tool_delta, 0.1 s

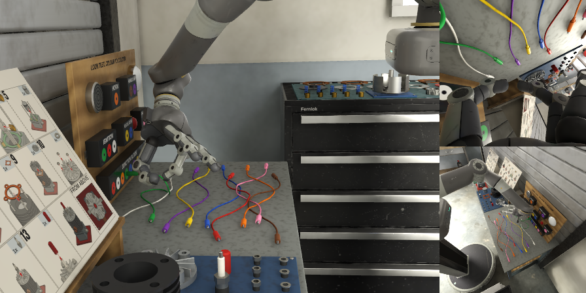R -137 326 1015, -5 74 -67, 80 -37 -47, 16, tips 0 -20 158, 30 124 157, 0 19 160, -30 124 157. Base. Camera 411, -1 24 97, 100 3 0

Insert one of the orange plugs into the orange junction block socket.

R487496513499501469501t500500500i500500500m500500500r500499501
